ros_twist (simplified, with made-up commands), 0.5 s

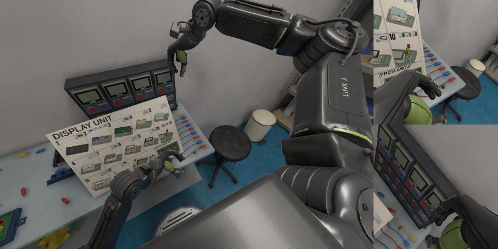R 562 -213 340, 1 1 -100, 92 39 1, 24, tips 15 27 125, 24 66 125, 6 66 125, -10 40 66, -22 39 59. L 293 -104 98, -27 -70 -66, -95 28 9, 33, tips 15 -22 125, 23 -69 125, 6 -71 125, -10 -40 66, -21 -39 60. Base. Head -25 49. Camera 92 -34 595, 59 -27 -76, -42 -91 0

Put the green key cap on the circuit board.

right_twist: {linear: {x: 0.000, y: 0.000, z: 0.000}, angular: {x: 0.00, y: 0.00, z: 0.00}}
right_gripper: {position: 0.024}
right_thumb: {thumb_x: 0.000, thumb_y: 0.000, thumb_z: 0.000}
right_index: {index_x: 0.000, index_y: 0.000, index_z: 0.000}
right_middle: {middle_x: 0.000, middle_y: 0.000, middle_z: 0.000}
right_ring: {ring_x: 0.000, ring_y: 0.000, ring_z: 0.000}
right_little: {little_x: 0.000, little_y: 0.000, little_z: 0.000}
left_twist: {linear: {x: 0.043, y: -0.070, z: -0.021}, angular: {x: 0.58, y: -0.35, z: -0.18}}
left_gripper: {position: 0.019}
left_thumb: {thumb_x: 0.000, thumb_y: -0.008, thumb_z: -0.002}
left_index: {index_x: 0.000, index_y: 0.007, index_z: -0.001}
left_middle: {middle_x: 0.000, middle_y: 0.005, middle_z: -0.001}
left_ring: {ring_x: 0.000, ring_y: 0.000, ring_z: -0.003}
left_little: {little_x: 0.000, little_y: 0.000, little_z: -0.003}
cmd_vel: {linear: {x: 0.000, y: 0.000}, angular: {z: 0.000}}
head: {pan: 0.00, tilt: 0.00}
